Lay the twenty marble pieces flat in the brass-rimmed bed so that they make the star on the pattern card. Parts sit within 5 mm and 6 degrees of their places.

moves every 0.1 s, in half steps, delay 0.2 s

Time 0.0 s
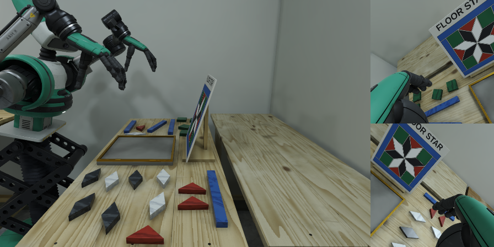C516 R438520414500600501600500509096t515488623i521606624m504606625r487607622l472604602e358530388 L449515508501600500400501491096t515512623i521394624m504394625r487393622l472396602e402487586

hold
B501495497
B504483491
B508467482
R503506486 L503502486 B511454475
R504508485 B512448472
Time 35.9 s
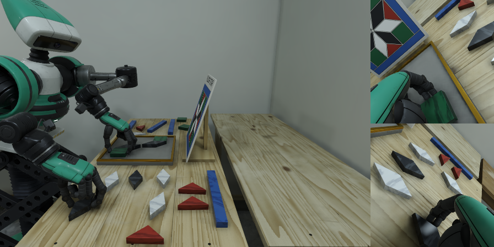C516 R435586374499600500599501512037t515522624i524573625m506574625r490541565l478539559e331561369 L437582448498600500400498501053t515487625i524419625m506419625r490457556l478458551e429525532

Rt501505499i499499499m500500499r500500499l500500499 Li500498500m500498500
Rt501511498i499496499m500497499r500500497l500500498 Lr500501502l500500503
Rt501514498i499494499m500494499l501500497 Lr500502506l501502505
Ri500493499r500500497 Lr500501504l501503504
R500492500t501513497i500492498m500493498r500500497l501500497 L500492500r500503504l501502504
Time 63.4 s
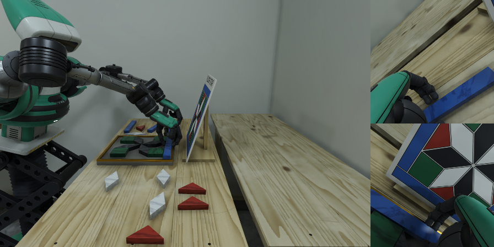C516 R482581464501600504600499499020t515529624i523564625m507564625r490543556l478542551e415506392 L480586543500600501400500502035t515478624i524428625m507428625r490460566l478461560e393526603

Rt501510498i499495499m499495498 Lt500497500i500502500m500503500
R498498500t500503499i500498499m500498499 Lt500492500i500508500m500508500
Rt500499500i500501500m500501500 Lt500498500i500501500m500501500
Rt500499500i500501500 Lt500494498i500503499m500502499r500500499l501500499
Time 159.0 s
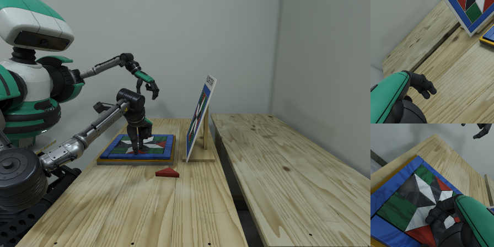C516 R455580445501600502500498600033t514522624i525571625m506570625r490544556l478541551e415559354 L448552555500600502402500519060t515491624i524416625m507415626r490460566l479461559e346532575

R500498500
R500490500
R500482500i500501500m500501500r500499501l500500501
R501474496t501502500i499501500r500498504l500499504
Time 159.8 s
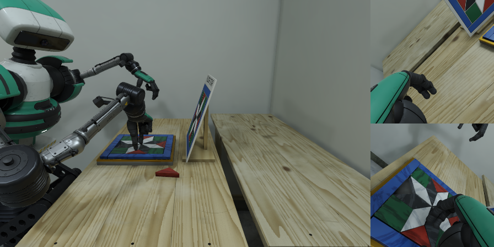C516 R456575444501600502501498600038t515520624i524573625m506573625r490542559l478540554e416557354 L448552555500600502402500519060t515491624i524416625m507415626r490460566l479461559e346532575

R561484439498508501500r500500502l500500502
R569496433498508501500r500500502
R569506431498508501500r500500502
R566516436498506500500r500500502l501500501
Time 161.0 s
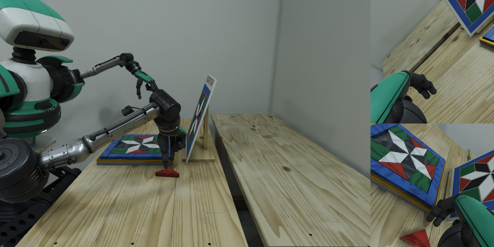C516 R484579416499600500513500599042t515518624i524575625m506575625r490540566l478539560e416553352 L448552555500600502402500519060t515491624i524416625m507415626r490460566l479461559e346532575

hold
hold
R500510500
R500520500500502500500
R498526500
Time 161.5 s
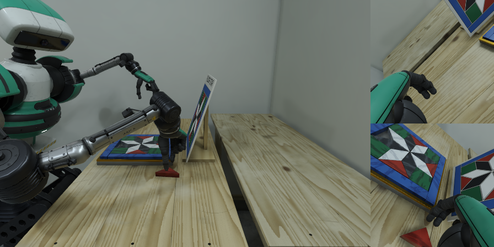C516 R484580416499600500513500599042t515518624i524575625m506575625r490540566l478539560e416554352 L448552555500600502402500519060t515491624i524416625m507415626r490460566l479461559e346532575

R498524500
R500518500
R500514500
hold
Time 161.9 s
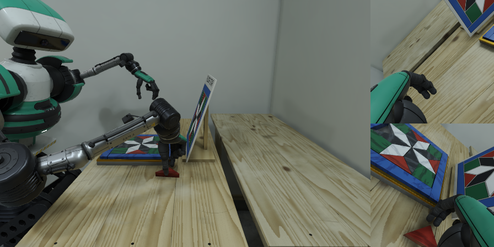C516 R484585416499600500514500599042t515518624i524575625m506575625r490540566l478539560e415555351 L448552555500600502402500519060t515491624i524416625m507415626r490460566l479461559e346532575

hold
hold
R500500500t500502500i499497500m500497500
Rt500508500i499491500m500491500
Rt500505500i500495500m500495500
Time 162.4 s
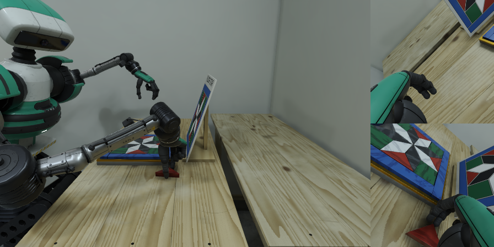C516 R484587416499600500514500599042t515518624i524575625m506575625r490540566l478539560e414556352 L448552555500600502402500519060t515491624i524416625m507415626r490460566l479461559e346532575

Rt500505499m500498499r500500499l501500499
Rt501509499i500496499m500496499r500500497l501501498
Rt501514497i499493498m500494498l501500497
R500498500r500500497l501500497
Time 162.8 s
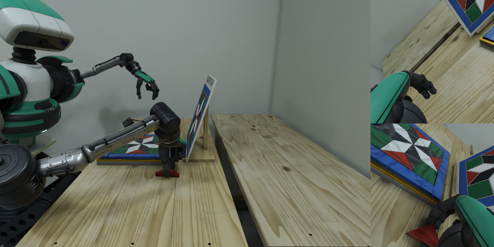C516 R484587416499600500514500599031t515524624i524569625m506569625r490540566l479539559e414556352 L448552555500600502402500519060t515491624i524416625m507415626r490460566l479461559e346532575

R500492500t501512497i499493498m500493498r500500497
R498484501r500500497l500500498
R495476505500504500500r500500497l500500498
R492472508498510500500m500494498r500500497l500500498e499486489
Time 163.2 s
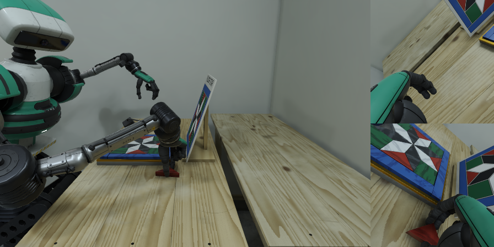C516 R484586416499600500514500599026t515526624i524568625m506568625r491540562l479539556e415556352 L448552555500600502402500519060t515491624i524416625m507415626r490460566l479461559e346532575

R483470518498522500500
R470468529499532498500r499501498l500501498
R456468542499542498500
R447468554497548495500
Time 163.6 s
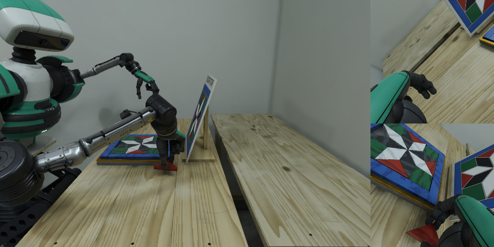C516 R482581418499600499521501598026t515526624i524567625m506567625r491540559l479539553e414554350 L448552555500600502402500519060t515491624i524416625m507415626r490460566l479461559e346532575

R438472565499550496500i499494499r500501499l500501499
R433476569499552496500
R430482571499554496500
R430484571499554496500r500502499l500501499
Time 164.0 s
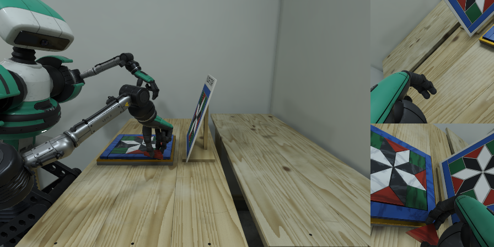C516 R472575429502600497551502586026t515526624i524568625m506567625r490541557l479540552e412554347 L448552555500600502402500519060t515491624i524416625m507415626r490460566l479461559e346532575

R430488571499554496500
R430490571499556496500
R430496571500556494500
R433500569500554494500e551498606
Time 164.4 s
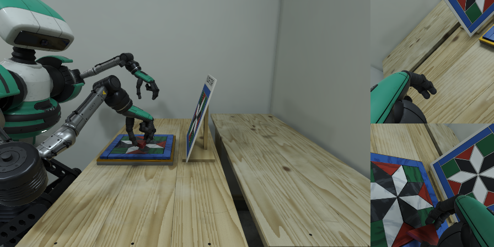C516 R458572443504600495580500560026t515526624i524568625m506567625r490543556l478542551e417556355 L448552555500600502402500519060t515491624i524416625m507415626r490460566l479461559e346532575

R438506563500550494500e550476602
R447508554499546496500e554434588
R458514543499540498500e550404569
R470514529499532498500e539396556
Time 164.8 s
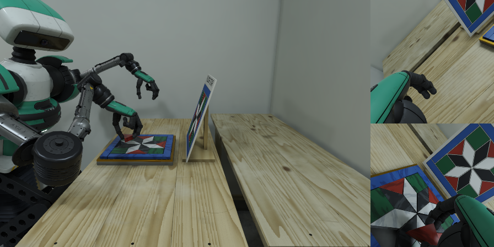C516 R444572457506600493596496526026t515526624i524568625m506567625r490543556l478542551e427556375 L448552555500600502402500519060t515491624i524416625m507415626r490460566l479461559e346532575

R481516518500524498500e524424541
R487514509500518498500e513454530
R495510505500510500500e506472518
R497506503500504500500e502480509
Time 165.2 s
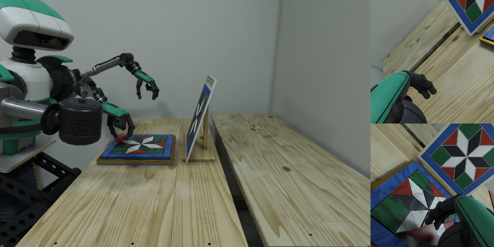C516 R437575464508599491600492502026t515526624i524568625m506567625r490543556l478542551e435537387 L448552555500600502402500519060t515491624i524416625m507415626r490460566l479461559e346532575

R498504501e501482502
R498502500e502484500
Re502490499
hold
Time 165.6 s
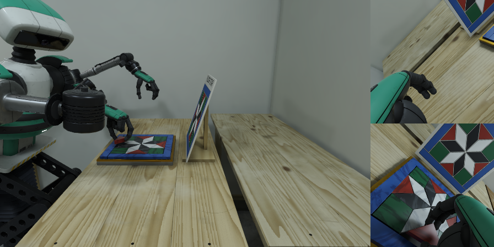C516 R437577465508599490600492497026t515526624i524568625m506567625r490543556l478542551e436532390 L448552555500600502402500519060t515491624i524416625m507415626r490460566l479461559e346532575

hold
hold
Re500492502
R500498500500502502500e500484502
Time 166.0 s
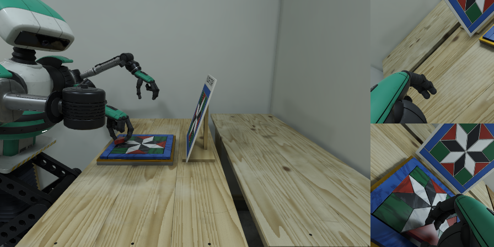C516 R437577465508599491600492498026t515526624i524568625m506567625r490543556l478542551e436531390 L448552555500600502402500519060t515491624i524416625m507415626r490460566l479461559e346532575

R500504502e501482502
R498510501e501484502
R497510505e502486507
R496502507503500503500e501484504
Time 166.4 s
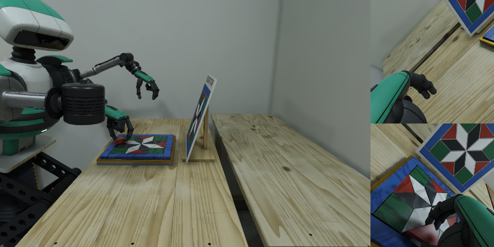C516 R436577465507599490600493497026t515526624i524568625m506567625r490543556l478542551e436529390 L448552555500600502402500519060t515491624i524416625m507415626r490460566l479461559e346531575

R499504504510500509500e500484485
R503504497515500514500
R503504495512500511500
R501502496506500508500
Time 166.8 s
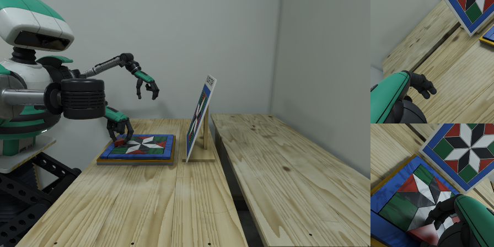C516 R436579466503600495600497496026t515526624i524568625m506567625r490543556l478542551e436526390 L448552556500600502402500519060t515491624i524416625m507415626r490460566l479461559e346532575

R499502498503498503500
R500500498t500512497
hold
Rt500509498i499495499m500495499
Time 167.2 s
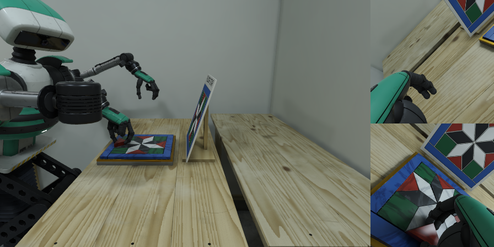C516 R436580465499600499600501497026t515526624i524568625m506567625r490543556l478542551e436527385 L448552555500600502402500519060t515491624i524416625m507415626r490460566l479461559e346532575

Rt500503500i500498500m500498500
Rt500499500i500501500m500501500
Rt501499500i500502500
Rt501499500i500502500m500502500
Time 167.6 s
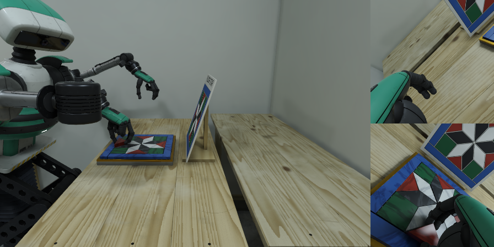C516 R436579465499600500600501497028t515525624i524568625m506568625r490543556l478542551e436527385 L448552555500600502402500519060t515491624i524416625m507415626r490460566l479461559e346532575

Rt500498500i500503500m500503500
Ri500504500m500503500
Ri500503500
Ri500501500
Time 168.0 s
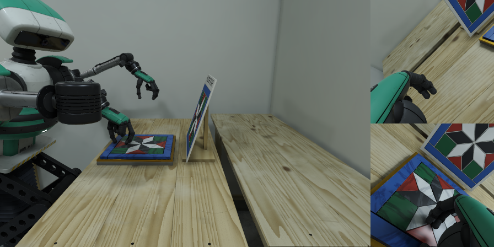C516 R436579465499600500600501497033t515523624i524571625m506571625r490543556l478542551e436527385 L448552555500600502402500519060t515491624i524416625m507415626r490460566l479461559e346532575

hold
R498498500
R498492500
R500482500t500499500i500501500m500501500r500499502l500499501
R510478502t500498500r500497503l501498505
R520476501500496500500m500501500r500498506l500499504
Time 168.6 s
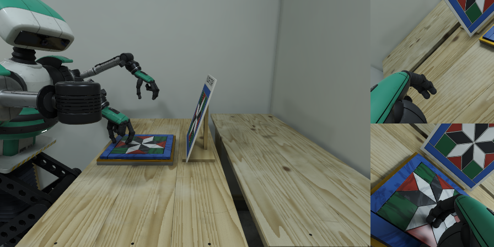C516 R436579465499600500600501497035t515522624i524572625m506572625r490543556l478542551e436527385 L448552555500600502402500519060t515491624i524416625m507415626r490460566l479461559e346532575

R531468492500486500500m500501500r500499504l501498504
R537460477500478500500t500497500i500502500m500503500l501499504e488472443
R539456452500470500500t500492500i500508500m500508500r500500502l501499504
R536454431500464500500t500489500i500510500m500510500r500500502
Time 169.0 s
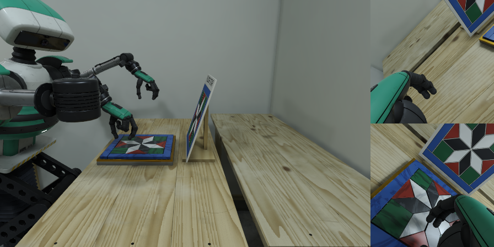C516 R440574465498600500600502501038t515521624i524573625m506573625r490540561l478540555e436524382 L448552556500600502402500519060t515491624i524416625m507415626r490460566l479461559e346532575

R531460413502462500500r500500502
R524464405502460499500r500500502
R518468399500460500500r500500502
R510472397500460500500
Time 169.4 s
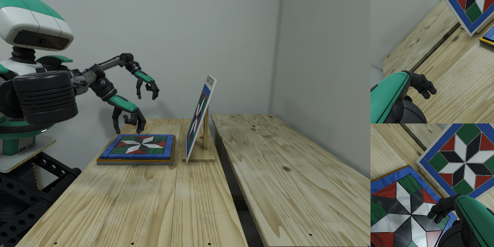C516 R447565452498600499597502525057t515511624i524583625m506583625r490540564l479539559e428521361 L448552555500600502402500519060t515491624i524416625m507415626r490460566l479461559e346531575

R504476396500460500500e389504395
R498480394500462500500e384504412
R493484401500464500500e387502432
R487488414502468500500
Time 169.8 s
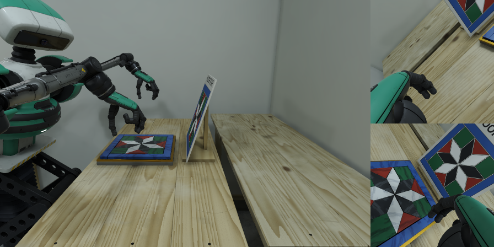C516 R450559431499600500586501552060t515509624i524584625m506584625r490540565l479539559e409522336 L448552555500600502402500519060t515491624i524416625m507415626r490460566l479461559e346532575

R483492430500474500500
R481498446500478500500
R481502462500484502500
R482502475500490502500
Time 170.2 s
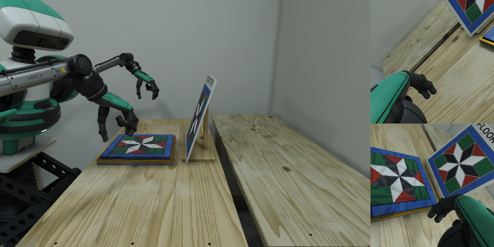C516 R448556413500600501572500570060t515509624i524584625m506584625r490540566l479539559e387523324 L448552555500600502402500519060t515491624i524416625m507415626r490460566l479461559e346532575

R485502486
R490502491
hold
R498500500500498500500
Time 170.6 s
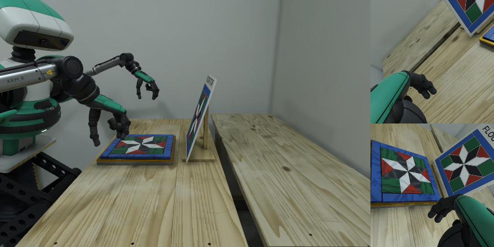C516 R444557407499600500566500575060t515509624i524584625m506584625r490540566l479539559e379523322 L448552555500600502402500519060t515491624i524416625m507415626r490460566l479461559e346532575

R498500500
hold
hold
hold
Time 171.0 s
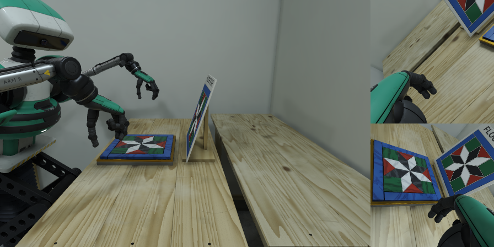C516 R443557406499600500565500576060t515509624i524584625m506584625r490540566l479539559e378523322 L448552555500600502402500519060t515491624i524416625m507415626r490460566l479461559e346532575

hold
hold
hold
hold
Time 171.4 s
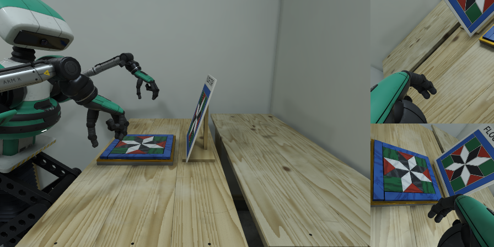C516 R443557406499600500565500576060t515509624i524584625m506584625r490540566l479539559e378523322 L448552555500600502402500519060t515491624i524416625m507415626r490460566l479461559e346532575

hold
hold
hold
hold
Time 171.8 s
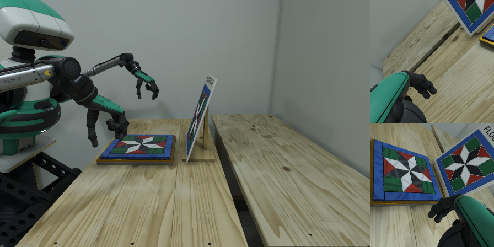C516 R443557406499600500565500576060t515509624i524584625m506584625r490540566l479539559e378523322 L448552555500600502402500519060t515491624i524416625m507415626r490460566l479461559e346532575

done
